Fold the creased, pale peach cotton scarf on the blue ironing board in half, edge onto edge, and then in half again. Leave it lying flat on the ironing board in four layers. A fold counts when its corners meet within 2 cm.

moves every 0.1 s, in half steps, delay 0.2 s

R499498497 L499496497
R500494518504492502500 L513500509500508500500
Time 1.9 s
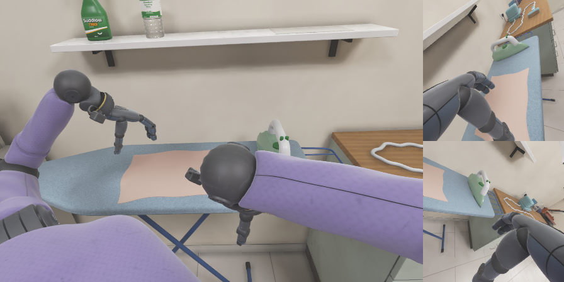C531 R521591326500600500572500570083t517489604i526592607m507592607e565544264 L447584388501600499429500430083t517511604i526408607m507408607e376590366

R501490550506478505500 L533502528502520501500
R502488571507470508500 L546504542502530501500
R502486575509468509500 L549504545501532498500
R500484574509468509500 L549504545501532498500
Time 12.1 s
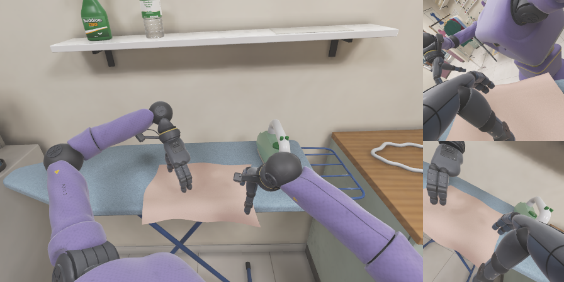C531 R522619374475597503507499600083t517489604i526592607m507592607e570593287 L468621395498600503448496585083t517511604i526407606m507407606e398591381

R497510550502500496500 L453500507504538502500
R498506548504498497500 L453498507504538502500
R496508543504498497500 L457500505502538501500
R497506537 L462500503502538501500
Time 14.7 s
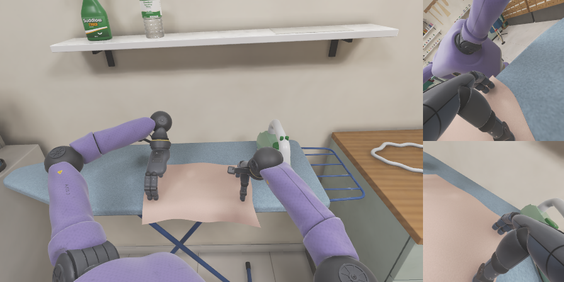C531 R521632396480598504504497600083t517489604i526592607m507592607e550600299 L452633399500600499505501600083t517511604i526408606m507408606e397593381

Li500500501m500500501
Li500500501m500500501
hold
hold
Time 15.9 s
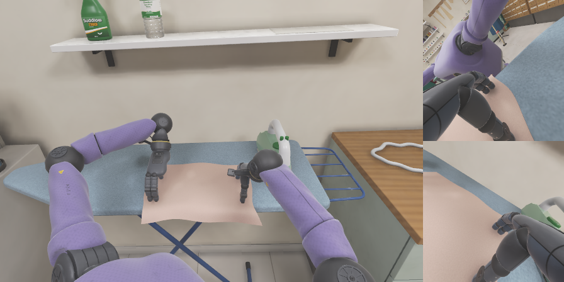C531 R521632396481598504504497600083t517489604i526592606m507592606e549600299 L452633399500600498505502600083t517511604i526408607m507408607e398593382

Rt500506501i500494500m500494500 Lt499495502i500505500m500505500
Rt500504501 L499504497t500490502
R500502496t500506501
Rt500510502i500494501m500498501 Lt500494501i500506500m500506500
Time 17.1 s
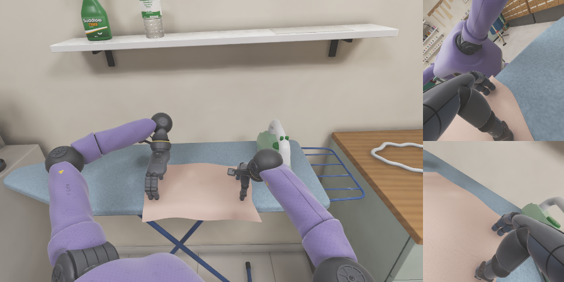C531 R522632396481598503504498600072t518500605i526587606m507587606e549600299 L452633399500600499505501600078t517507605i526414606m507414606e398593382

Rt499504500 Lt500493501i500504500m500502500
Rt500516500i500489501m500494501 Lt501477503i500515501m500508501
Rt501530497i500478500m500487501 Lt501461500i500526498m500514500
Rt502542490i500468497m500482500 Lt502456497i500530497m500517500
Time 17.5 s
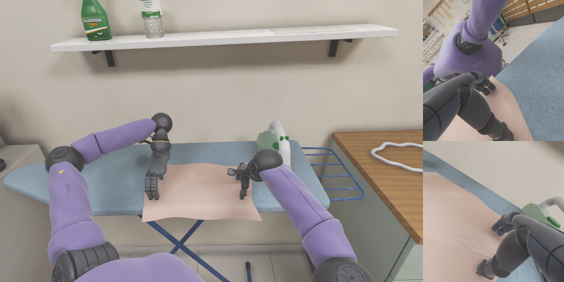C531 R522632396481598503504498600068t517504605i526587607m507587607e549600299 L452633399500600498505502600075t516505605i526415606m507415606e398593382

Rt503537487i500468494m500481498 Lt503462493i500526495m500513499
Rt502526488i500470492m500482497 L498508495t504467489i500521494m500509498
Rt501514494i500475492m500487497 Lt505467483i500529489m500518496
Rt500508498i500481493m500492498 Lt503480488i500525490
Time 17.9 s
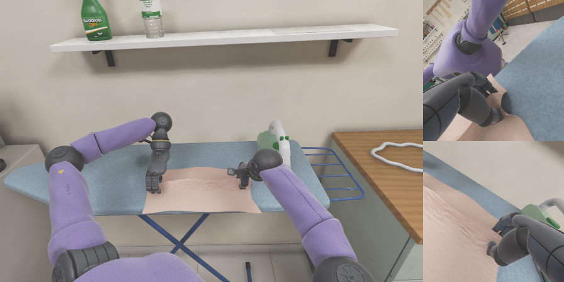C531 R521632396481598504504497600000t520547595i526560604m507560604e549600299 L452633399500600499505501600004t518460600i526441604m507441604e398593382

Ri500482493m500493499 Lt502487493i500521492
Rt500509497i500481492m500492498 Lt502485492i500521491m500511497
Ri500480492m500491498 Lt502484491i500522490m500511497
Rt500510496i500479491m500490497 Lt502482490i500523489m500512496
Rt500511495i500478491m500489497 Lm500513496
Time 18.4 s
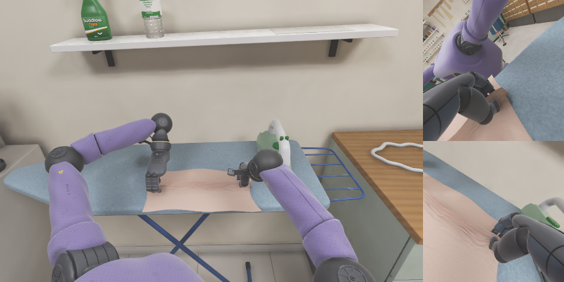C531 R522632396481598504504497600000t520549596i526560606m507560606e549600299 L452633399500600498505502600000t519460600i526446605m507446605e398593382

Ri500477490m500488496 Lt502481489i500524488
Rt501511494 Lt502480489m500514495
Rt501512494 Li500524487
Lt502479488
Rm500487496 Li500525487m500514494
hold
Rt501512493i500476488
Ri500475488m500486495
Li500525486m500515494
hold
hold
Rt501513493 Lt502478487
hold
hold
Rt501513492
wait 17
R497502496501500498500t500509495i500477489m500487495 L499502502t502481490i500522488m500512495
R498496495505500496500t498493503i500488495m500495498 L499496502t500498499i500509495m500503498
Rt497473508i500501499m500503499 Lt498517504i500493500m500491500
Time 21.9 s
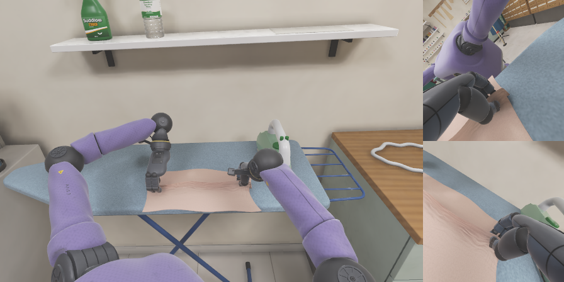C531 R522632396481598504504496600000t520549597i526560607m507560607e549600299 L452632399500600498505502600000t519461601i526447606m507447606e398593382

Rt497466508i500506500m500506500 Lt498525504i500488500m500488500
Rt497465506i500509501m500508501 Lt498526504i500486501m500486501
Rt499482502i500506501 Lt499514501i500488500
Rt500494500i500502500m500502500 Li500492500m500497500
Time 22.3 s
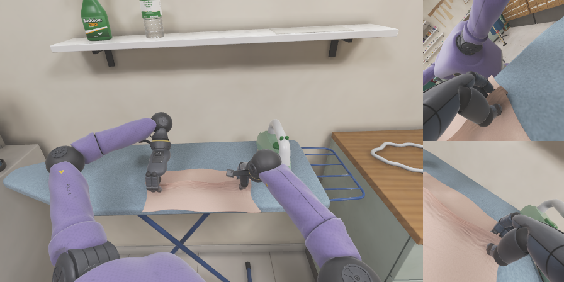C531 R521632396483598506504495600029t517520605i526564606m507564606e551599299 L452632399500600498505502600028t517481605i526437606m507437606e398593381

Li500496500
Li500501500
Rt500501500 Li500502500
Lt500498500i500501500m500501500
Lt500494500i500503500m500501500
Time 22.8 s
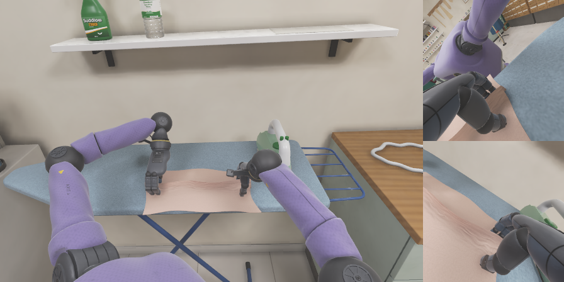C531 R521631395483598506504495600036t517514605i526566606m507566606e551599298 L452632399500600499505501600038t517486605i526433607m507433607e398593381

Lt500500501i500501500
Lt500501500
hold
Lt500502500
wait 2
Rt500502500i500498500m500498500 L499498493t500498500i500502500m500502500
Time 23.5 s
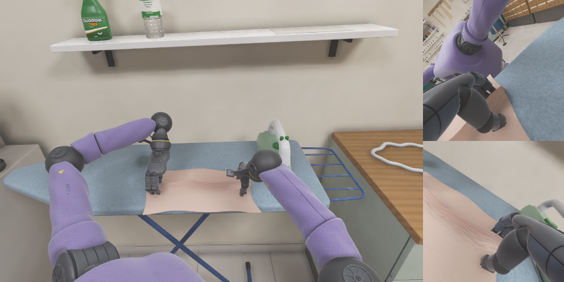C531 R522632395483598506504495600036t517514605i526566606m507566606e551599298 L452632399500600499505501600036t516486606i526434607m507434607e398593381

R498500495503500499500t500505500i500495500m500495500 L499500488t500495500i500505500m500505500
Li500505500m500505500
R500498496t500504500i500495500m500495500 Lt500495500i500505500m500505500
Rt500504500i500495500m500495500 Lt500495500i500505500m500505500
Ri500495500m500495500 Li500505500m500505500
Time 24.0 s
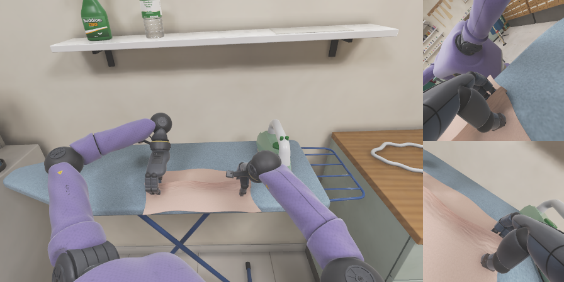C531 R521632395483598507504494600028t517518605i526562606m507562606e552599298 L452632398500600499505501600029t516483606i526438607m507438607e397594381

R499498497502500501500t500499500i500495500m500495500 Lt500495500i500505500m500505500
Ri500495500m500495500 Lt500494500i500505500m500505500
Ri500495500m500495500 Li500505500m500505500
R500498496i500495500m500495500 Lt500494500i500506500m500506500
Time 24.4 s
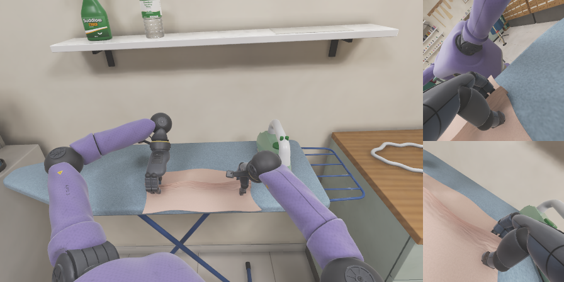C531 R521632395483598507504493600020t517519606i526555606m507555606e552599298 L452632398500600499505501600020t516479606i526444607m507444607e397594381

Ri500495500m500495500 Lt501493500i500506500m500506500
Ri500495500m500495500 Lt501492499i500506499m500506499
Ri500495500m500495500 Lt501492499i500506499m500506499
Ri500495500m500495500 Lt500492499i500506500m500506500
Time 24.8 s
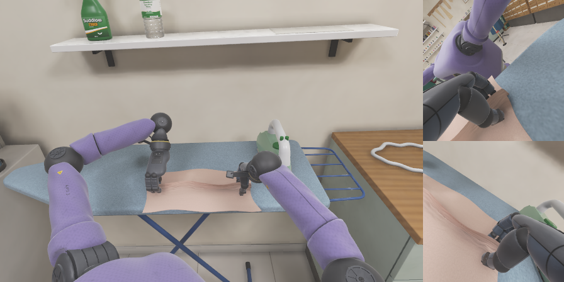C531 R521632395483598507504493600016t517519605i526550607m507550607e552599298 L452632398500600499505501600012t516476607i526449607m507449607e397594381

Ri500495500m500495500 Lt500497499i500505500m500505500
Ri500494500m500494500 Li500506499m500506499
Rt500503500i500496500m500496500 Li500500499m500506499
Rt501518496i500491495m500495497 Lt501491498i500505498m500503499
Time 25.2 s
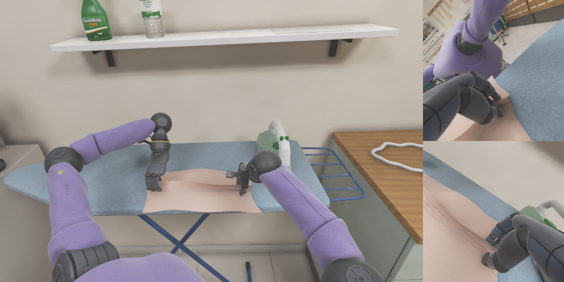C531 R521632395483598507504493600011t517518606i526545607m507545607e552599298 L452632398500600499505501600003t516472606i526454607m507454607e397594381

Rt502532489i500483488m500490494 Lt503476491i500513492m500507496
Rt499505500i500499500m500499500 Lt505465483i500521486m500512493
Rt500506499i500496498m500499499 Lt505464479i500523483m500514492
Rt501520493i500487492m500493496 Lt505464480
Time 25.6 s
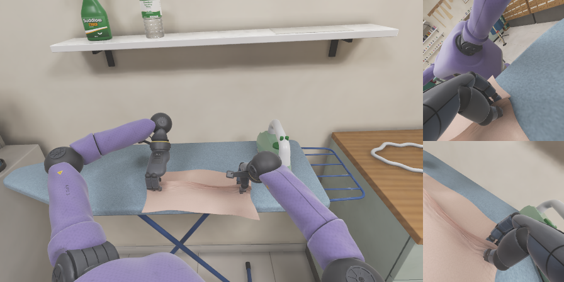C531 R521632395483598507504493600000t518526605i526541606m507541606e552599298 L452632398500600498505502600000t517470605i526455607m507455607e397594381

Rt503533484i500478485m500487493
Rt504534483i500477484m500486493 Li500524483
hold
Rt504535482i500477483
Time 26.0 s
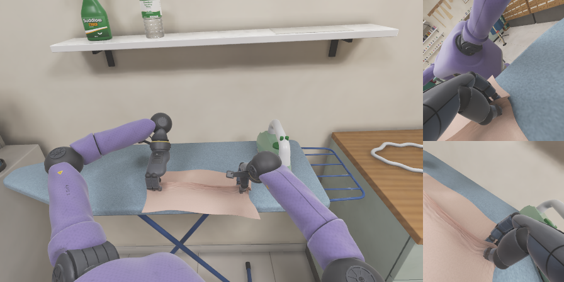C531 R521632395483598507504493600000t518527605i526540606m507540606e552599298 L452632398500600498505502600000t517469605i526455607m507455607e397594381

Rm500487492
hold
Rt504536482
hold
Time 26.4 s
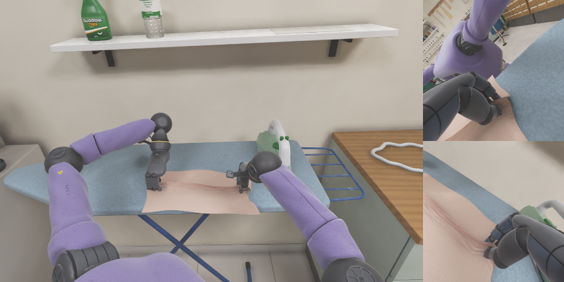C531 R521632395483598507504493600000t518528605i526540606m507540606e552599298 L452632398500600498505502600000t517469605i526455607m507455607e397594381

Rt504536481
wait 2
R498462486498500499500 L498462486502498501500
R495426475 L496424473
R495406466498498499500e497444485 L492402462504498500500e497454480
R495410461496498498500e496440482 L492406460e499434472
R493414456496498498500 L491412452503498499500e495428461
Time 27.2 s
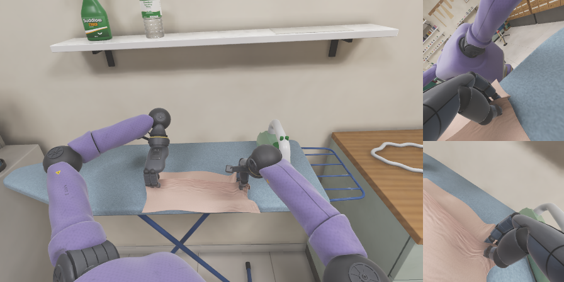C531 R521620392483598506504495600000t518528605i526540606m507540606e552591296 L451620394500600500504500600000t516469605i526455607m507455607e396589379

R492422446 L489422443503498499500e491436457
R490442432498498499500e529448461 L488442428504498500500e478466464
R488460419496498498500e538446452 L487462417e471494474
R488476419496498498500 L485480416502498501500
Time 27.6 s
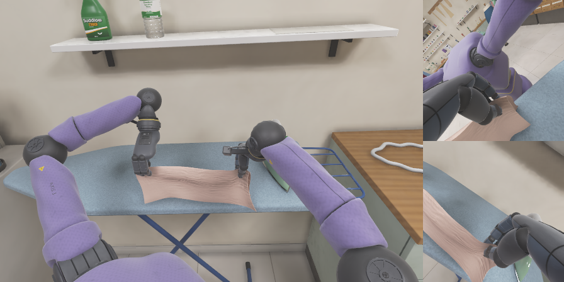C531 R519604381484599504502496600000t518528605i526540606m507540606e556579289 L449604383500600503502497600000t516469605i526455607m507455607e392577370

R490490427496498498500 L488490424502498501500
R494494443496498498500 L490494441503498499500
R493494456 L493496456503498499500
R495494475 L495496475
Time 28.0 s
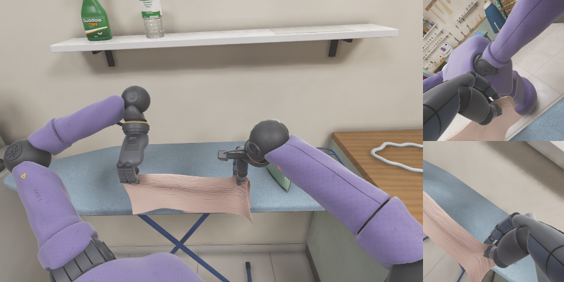C531 R517601367486599502501498600000t518528605i526540606m507540606e563572280 L447601368500600505501495600000t516469605i526455607m507455607e386580367

hold
R501498498
hold
hold
